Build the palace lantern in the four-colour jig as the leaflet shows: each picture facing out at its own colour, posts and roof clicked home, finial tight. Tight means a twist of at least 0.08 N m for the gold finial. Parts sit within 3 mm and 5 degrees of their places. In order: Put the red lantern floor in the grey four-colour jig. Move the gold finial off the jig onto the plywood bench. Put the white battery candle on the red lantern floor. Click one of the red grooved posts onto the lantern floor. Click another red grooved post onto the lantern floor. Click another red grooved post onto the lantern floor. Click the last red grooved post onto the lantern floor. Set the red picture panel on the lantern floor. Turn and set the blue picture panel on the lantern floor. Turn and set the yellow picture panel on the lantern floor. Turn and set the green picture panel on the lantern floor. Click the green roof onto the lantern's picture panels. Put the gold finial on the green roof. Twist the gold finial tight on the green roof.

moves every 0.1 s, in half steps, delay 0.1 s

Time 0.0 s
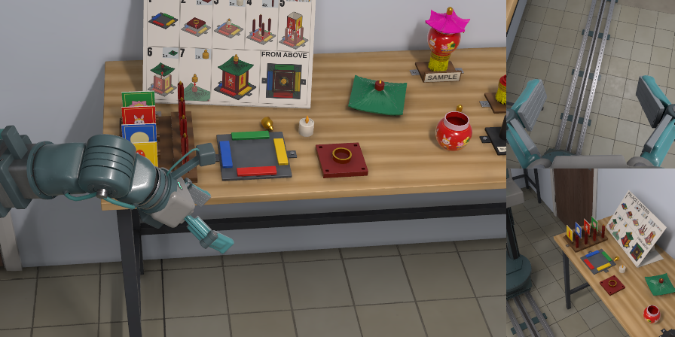C542 R498735482565571526536500407096e438703474

hold
B505500500
B518500500
B535500500
B547500500
B549500500
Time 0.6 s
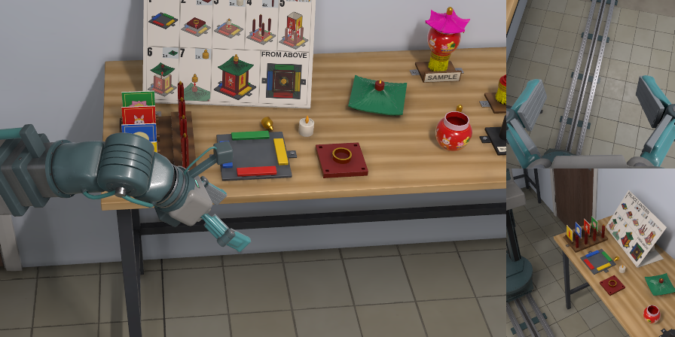C542 R510735484565571526536500407096e450703476

B541500500
B527500500
hold
hold
hold
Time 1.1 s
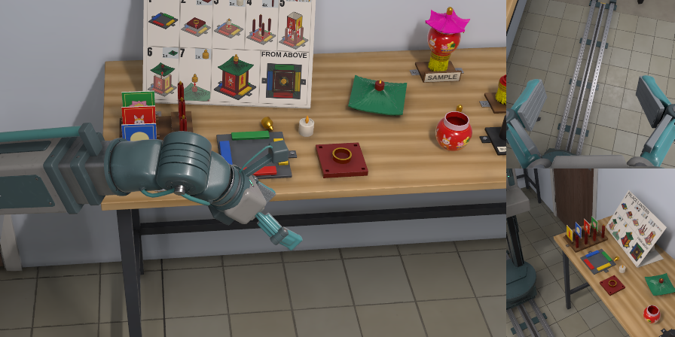C542 R523735485565572526536500407096e463703477

hold
hold
hold
hold
hold
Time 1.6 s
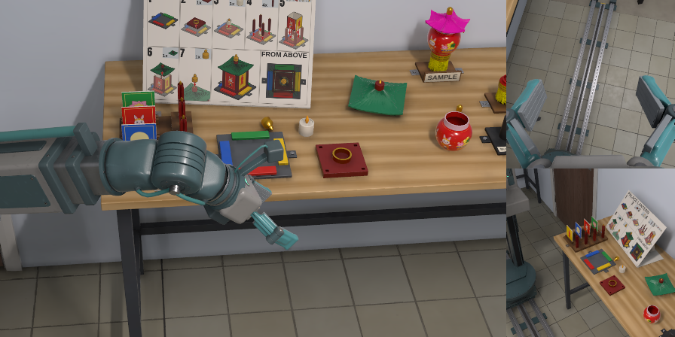C542 R522735485565571526536500407096e462703477

R507510522494494499500
R515518547485484494500
R524530576464462487500
R530538592444440477500
R531540597428424473500
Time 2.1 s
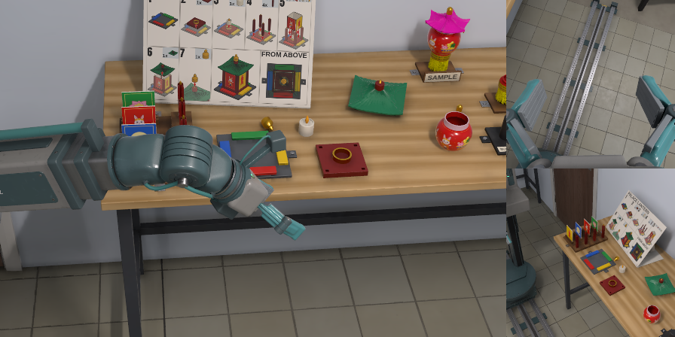C542 R525739495565572525551483416096e465706485

R531538595421414469500
R530536592417412468500
R529536590417410468500
R529536590417410470500
R529536590417410470500
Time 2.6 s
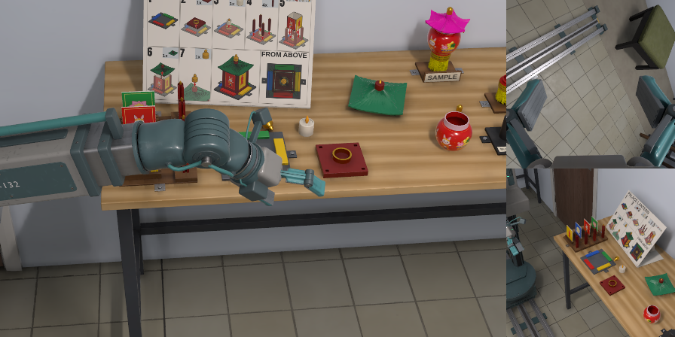C542 R532747514565572524576437482096e470712501

R529534588417410470500
R527536587417410470500
R527534587417410470500
R527536587417410470500
R529536588417410470500
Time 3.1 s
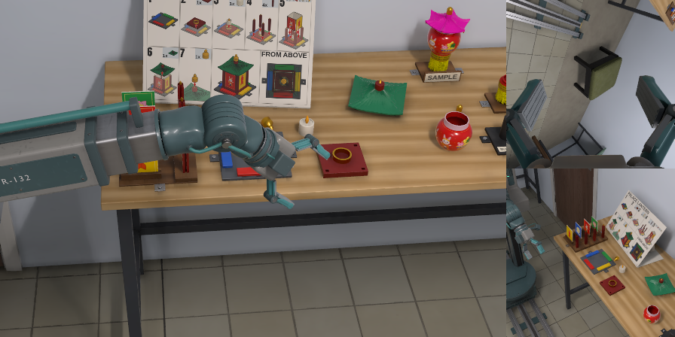C542 R538754532566572523546438563096e476718516

R529534588417412470500
R527536587416412472500
R527534587416410472500
R527536587416410472500
R529534588416410472500
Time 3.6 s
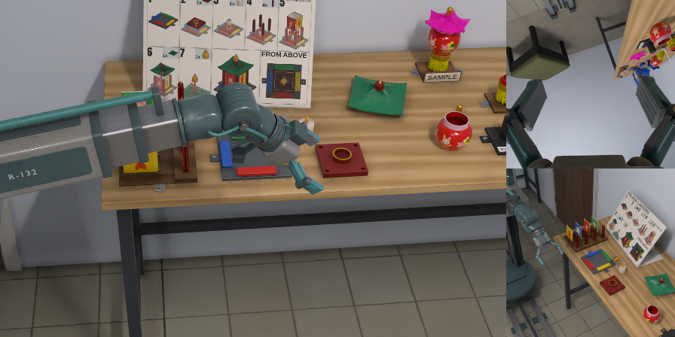C542 R543762550566572522484486598096e482723531

R529536588416410472500
R527536589416410474500
R527536589416410474500
R527536587416410474500
R529538588416410474500
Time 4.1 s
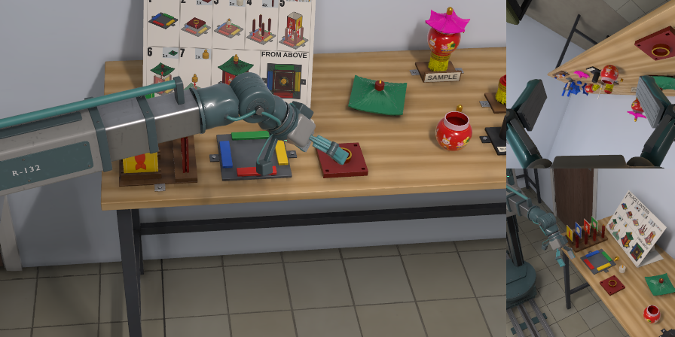C542 R549769568566572520433544560096e488729547

R529536588416410474500
R529538588416410474500
R529538588416410474500
R529540590416410474500
R529540588416410474500
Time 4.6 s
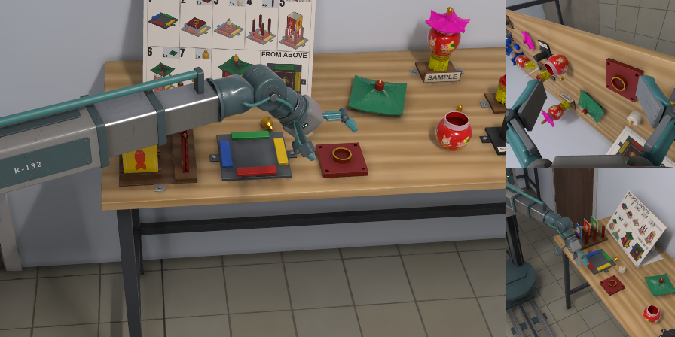C542 R555777586566572519432569477096e495736564

R527542589415410476500
R527542587415410476500
R527542587415410476500
R529546588415410476500
R530550592417412477500
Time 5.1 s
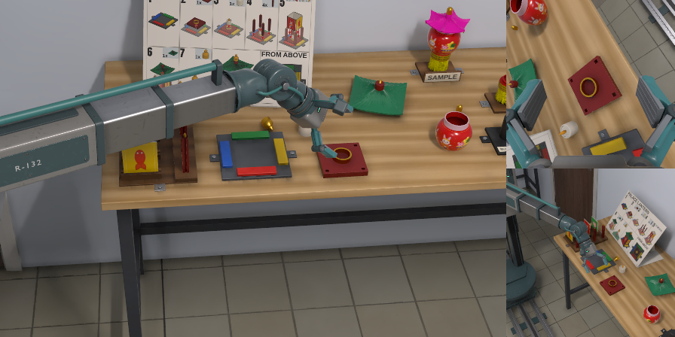C542 R561786604567572518480541411096e502743581

R530554592421416480500
R526560585438434484500
R521560570457454489500
R513552545477474494500
R507542522
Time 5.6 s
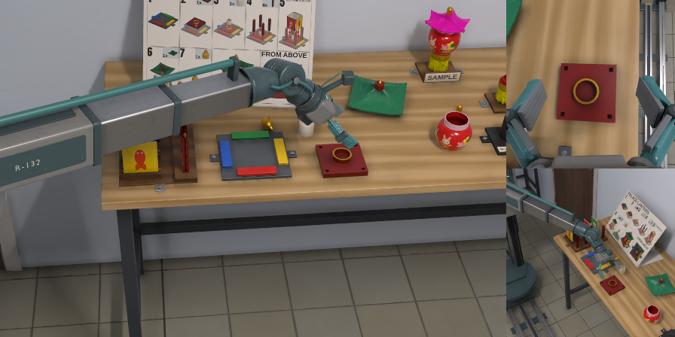C542 R566797620567572517524501403096e508753596

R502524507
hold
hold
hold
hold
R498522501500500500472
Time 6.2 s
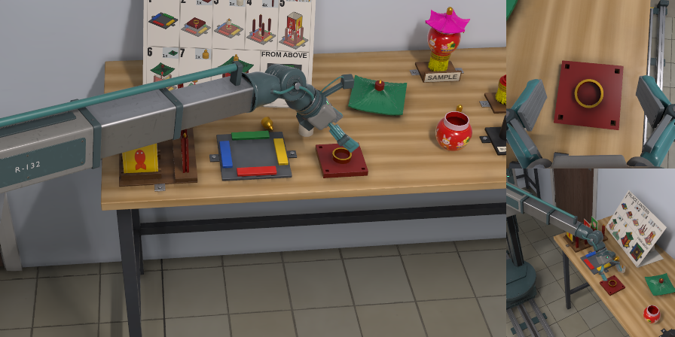C542 R566800621567572518526500403096e508756597

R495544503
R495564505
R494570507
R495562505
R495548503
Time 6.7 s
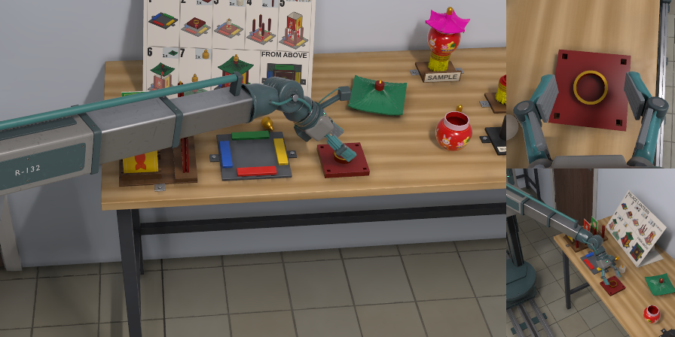C542 R565811622567572518526500403068e507766597

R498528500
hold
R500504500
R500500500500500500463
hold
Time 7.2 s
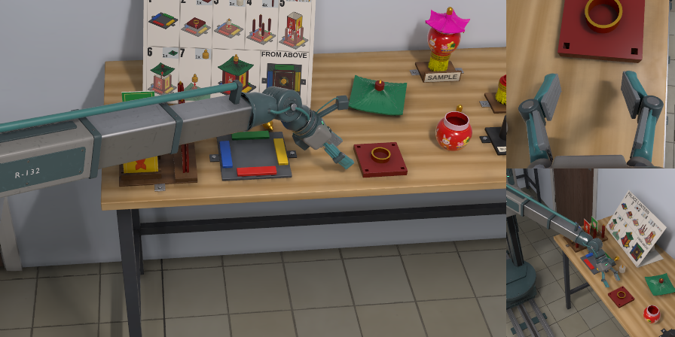C542 R565815622567572518526500403068e507769597

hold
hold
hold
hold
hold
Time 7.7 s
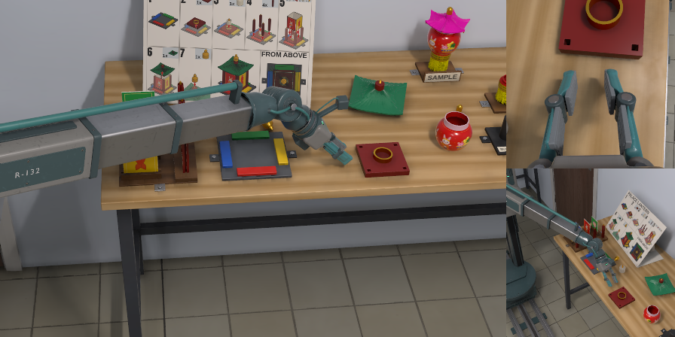C542 R565815622567572518526500403031e507769597

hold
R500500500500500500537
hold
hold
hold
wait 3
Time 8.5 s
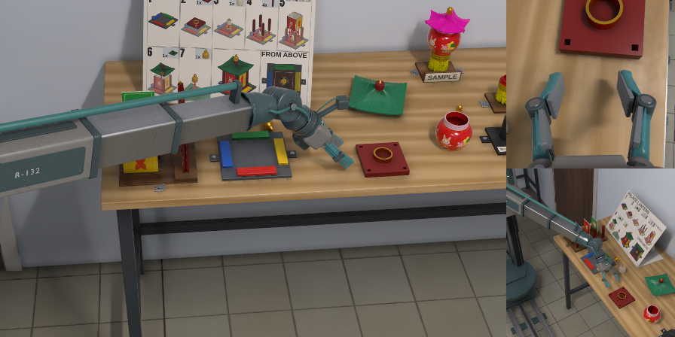C542 R565815622567572518526500403068e507769597

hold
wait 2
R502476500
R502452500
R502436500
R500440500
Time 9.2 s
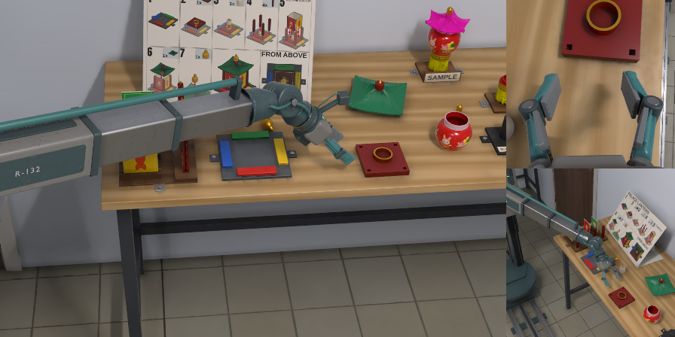C542 R565809622567572518526500403068e507764597

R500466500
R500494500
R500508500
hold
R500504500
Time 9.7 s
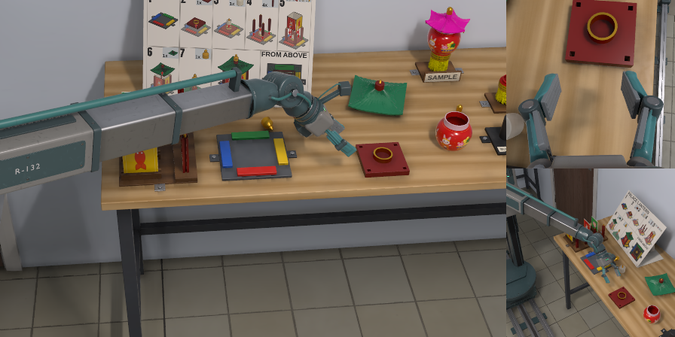C542 R565806622567572518526500403068e507761597

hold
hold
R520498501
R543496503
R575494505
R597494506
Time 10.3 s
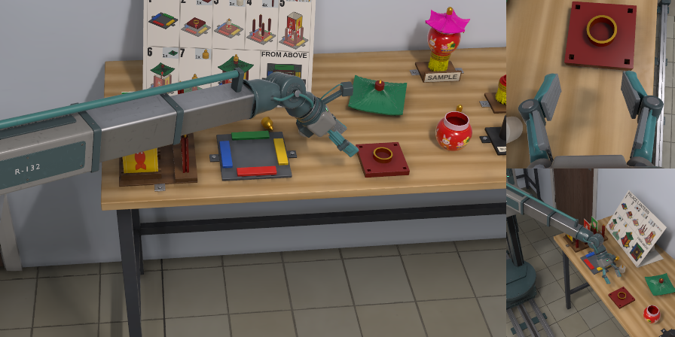C542 R569806622567572518526500403068e512761598

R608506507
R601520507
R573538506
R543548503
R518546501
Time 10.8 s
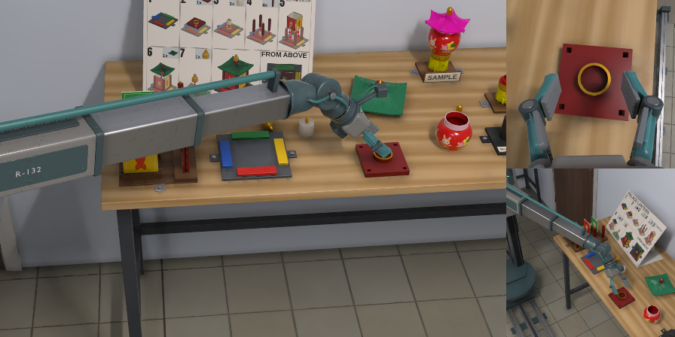C542 R588810623567572518526500403068e530765600

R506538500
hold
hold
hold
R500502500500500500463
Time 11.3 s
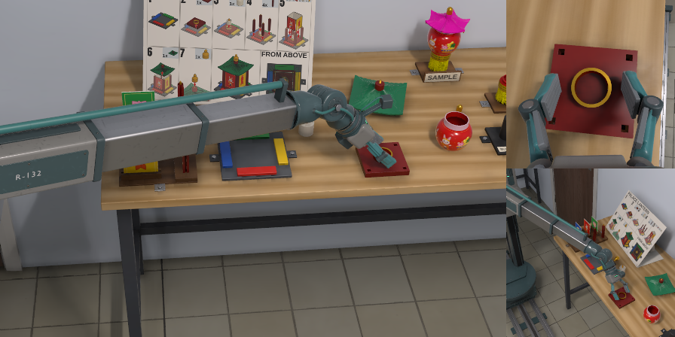C542 R589815623567572518526500403068e530769600

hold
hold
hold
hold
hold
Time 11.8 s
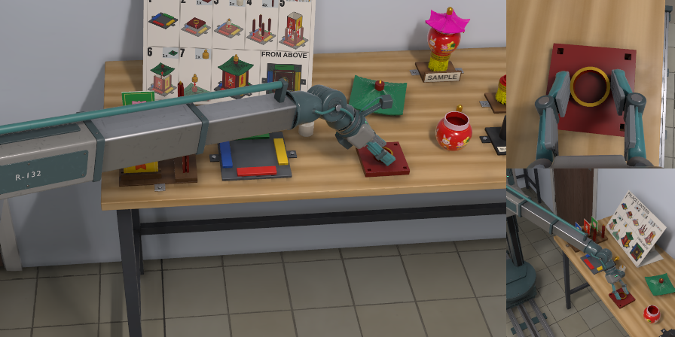C542 R589815623567572518526500403043e530769600

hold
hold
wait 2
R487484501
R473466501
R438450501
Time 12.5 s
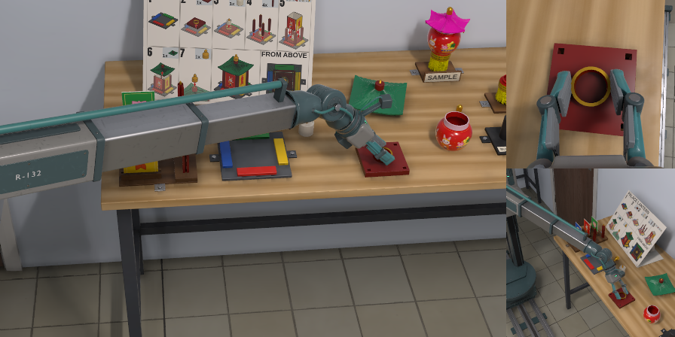C542 R588813623567572518526500403043e529767600

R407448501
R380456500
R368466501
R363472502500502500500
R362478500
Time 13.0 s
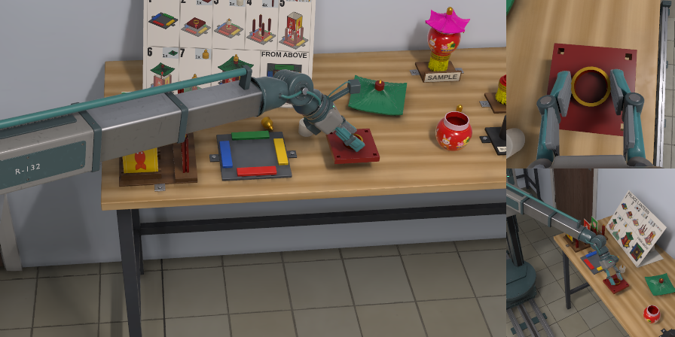C542 R565804624567572518526500403043e507759599

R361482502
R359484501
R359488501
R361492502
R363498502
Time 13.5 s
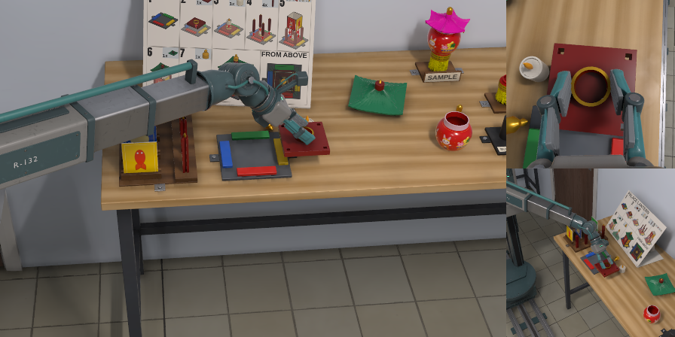C542 R536801624567572517525500403043e480756598

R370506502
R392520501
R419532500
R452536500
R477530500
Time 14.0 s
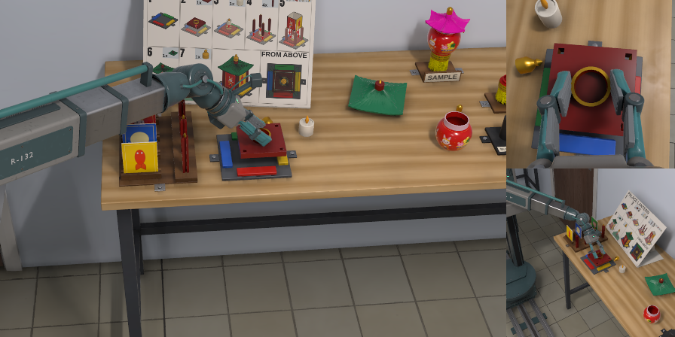C542 R516805624567572517525500403043e461759596

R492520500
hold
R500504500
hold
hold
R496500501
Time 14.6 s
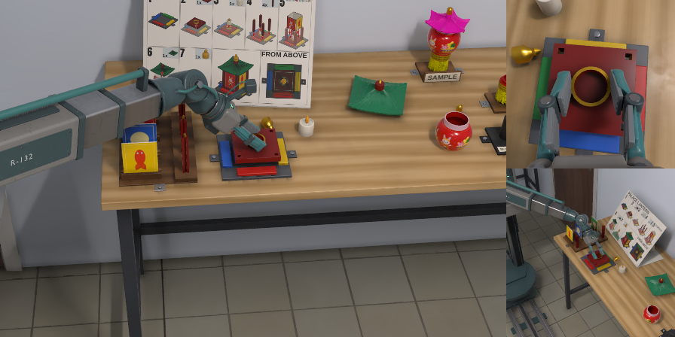C542 R515808624567572517525500403043e460761596

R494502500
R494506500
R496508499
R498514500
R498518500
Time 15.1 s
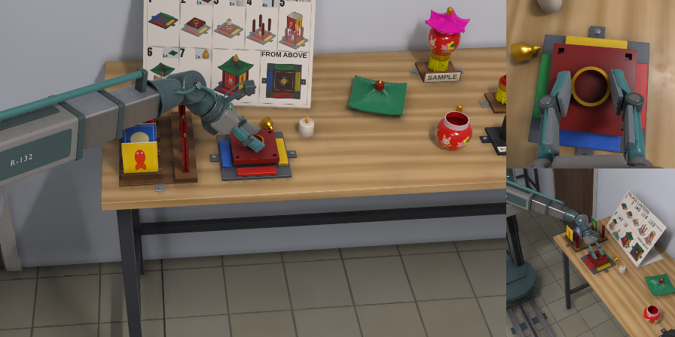C542 R514809624567572517525500403043e459762596

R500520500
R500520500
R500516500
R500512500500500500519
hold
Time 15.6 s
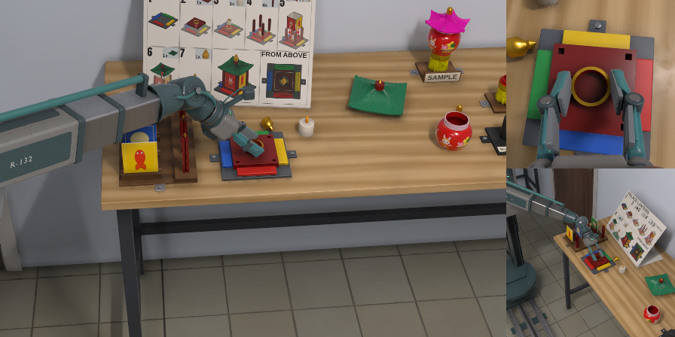C542 R514813624567572517525500403044e459766596

hold
hold
hold
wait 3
R501484502499506504500
R502468507498514508500
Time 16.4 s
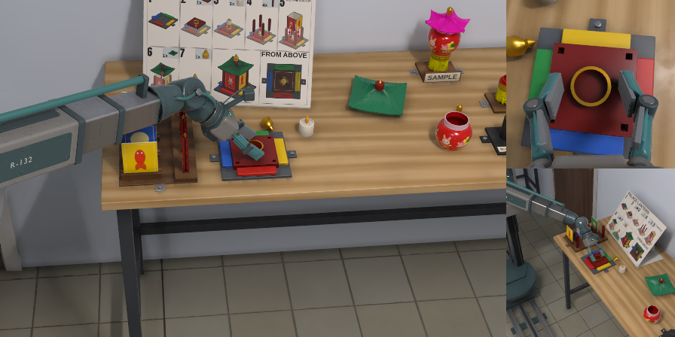C542 R514813624567572517525500403062e459765597

R505460514498528516500
R505464520496540522484
R509470529497548526500
R510476534499554529500
R513478538502556532500
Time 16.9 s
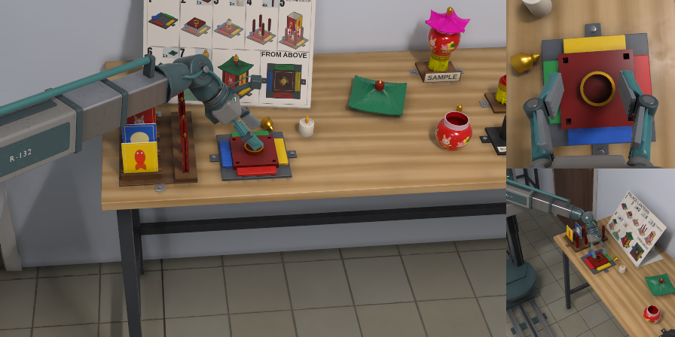C542 R515806628559580501502500400059e466755610

R512482540504558532500
R513486545506560533500
R515490547510562534500
R516492550512562532500
R516494552517564531500
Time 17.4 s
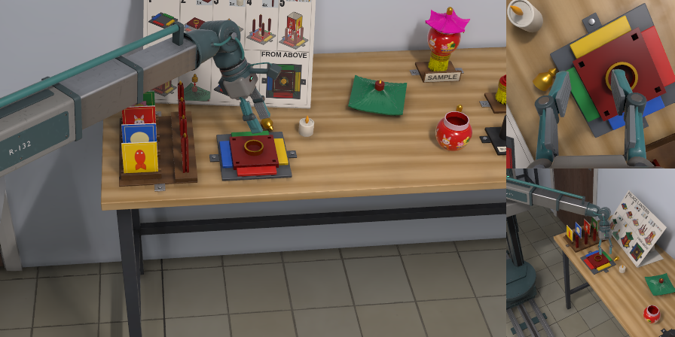C542 R518803636536592485461501408046e482748627

R515496553519566530500
R515500555523566531500
R515508555526566527500
R516514552528566526500
R514526543526558519500
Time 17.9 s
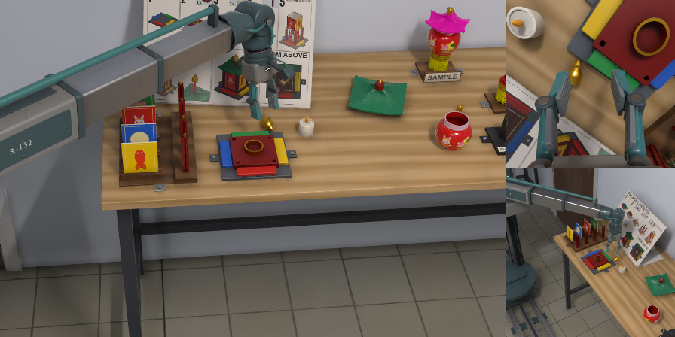C542 R521803647510599489424501436046e499745636

R510536532521548516500
R505540520515530508500
R503536511
hold
R502510500
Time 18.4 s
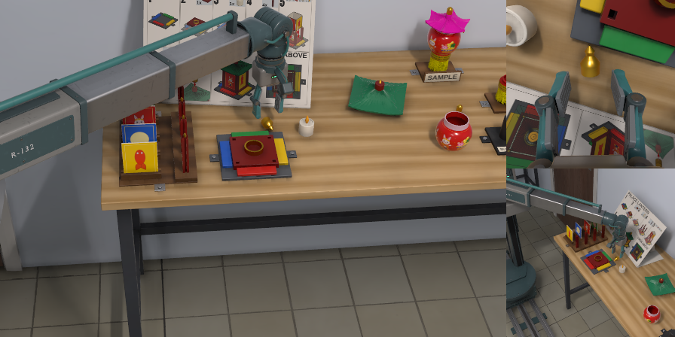C542 R522810653500600500409500458046e505751635

R500504500
hold
hold
R500500500
R500510500
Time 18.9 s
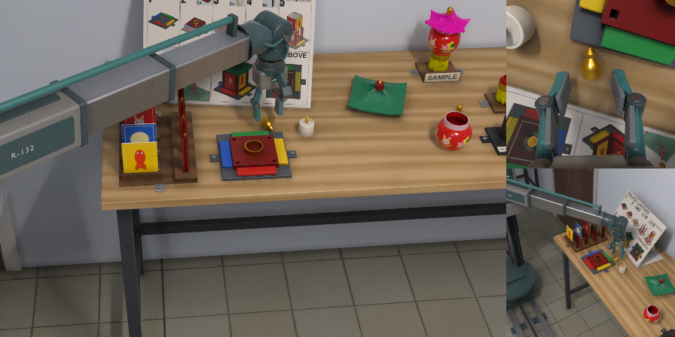C542 R522810653500600500409500458046e505751635

R500530498
R500544498500498500500
R500546498
R500534500
hold
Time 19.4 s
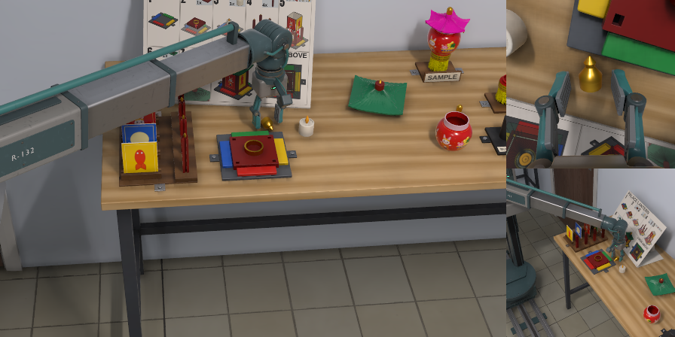C542 R522817652500600500410500457046e505757635

hold
hold
R500502500500500500467
hold
hold
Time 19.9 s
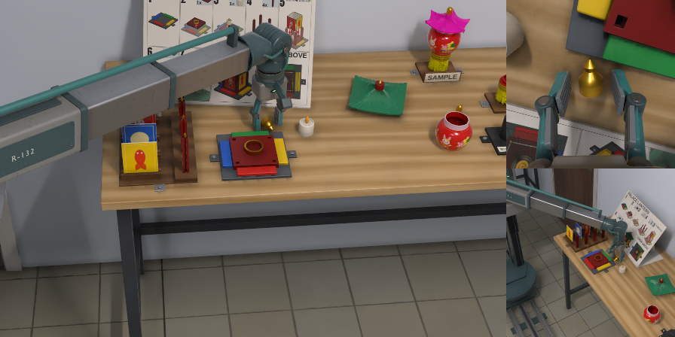C542 R522818652500600500410500457042e505758635

hold
hold
hold
hold
hold
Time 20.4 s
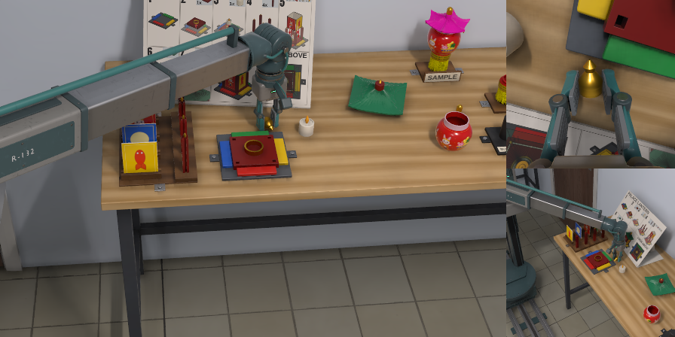C542 R522818652500600500410500457025e505758635

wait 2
R500476500500498500500
R505450497500494500500
R518416486500474500500
R538400473500452500500
R566414451500434502500
R591442435500426502500
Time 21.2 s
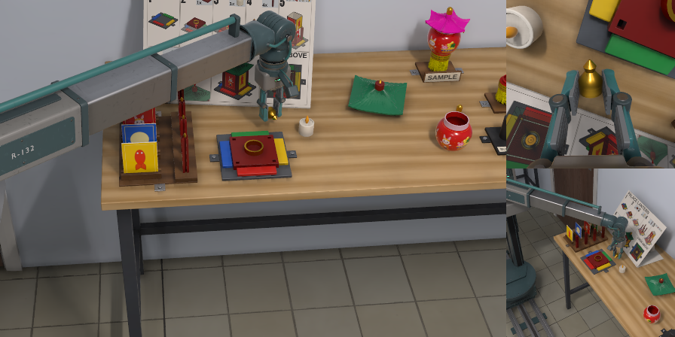C542 R526806650501600500418500443025e509745632

R607480420500422500500
R614510418500422500500
R612536417500422500500
R604558424500424500500
R579572440500434498500
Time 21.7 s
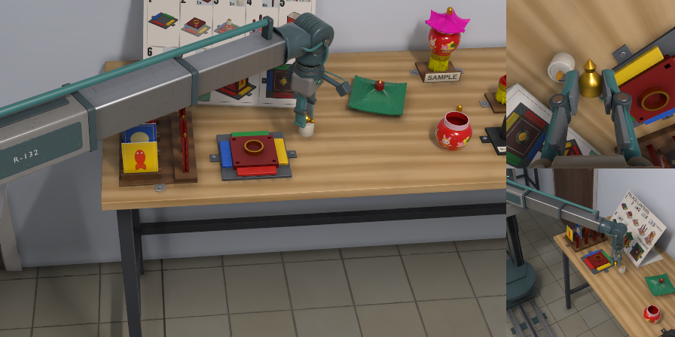C542 R547804634499600500459500409025e530747618

R554580460500448498500
R528568478499466498500
R513550491499482498517
R505528495
hold
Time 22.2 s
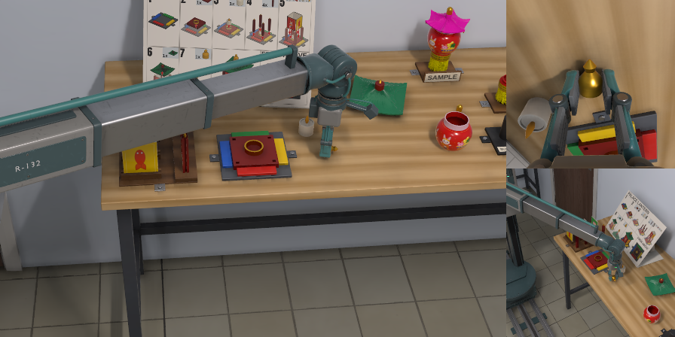C542 R557818628500600500488500401027e536758614

hold
hold
hold
hold
hold
